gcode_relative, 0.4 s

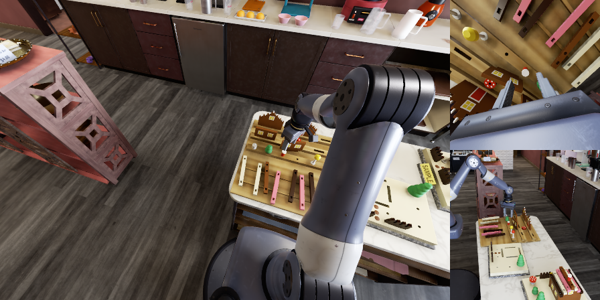R 545 91 123, 0 -1 -100, -87 50 0, 50. Base. Camera 8 180 752, 53 21 -82, 37 -93 0

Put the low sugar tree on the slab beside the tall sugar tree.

G91 G1 X-1.6 Y64.2 Z-16.9
